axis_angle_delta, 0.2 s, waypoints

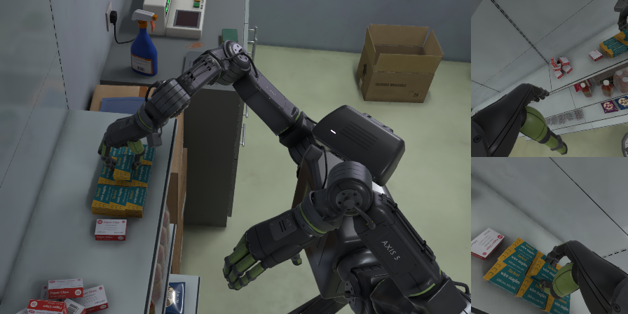R 533 -139 1313, 1 1 -100, 96 -27 1, 33, tips 15 23 124, 24 70 125, 6 71 125, -10 42 56, -22 42 51. L 328 275 1469, 0 0 -100, -100 0 0, 96, tips 15 12 123, 21 -106 124, 4 -106 125, -13 -107 122, -28 -104 102. Base. Camera 559 797 2302, -21 -67 -72, -97 22 8

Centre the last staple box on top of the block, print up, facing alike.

right position: 0.0 0.1 -1.8; rotation: -0.12 0.50 -0.86 0.3; gripper: 1.8; thumb: 0.1 1.0 -0.2; index: -0.1 -0.4 -0.1; middle: 0.0 -0.5 -0.1; ring: 0.0 -0.1 0.1; little: 0.0 0.0 0.0
left position: 0.1 0.0 0.0; rotation: 0.58 -0.81 0.00 0.1
base: 0.0 0.0 0.0
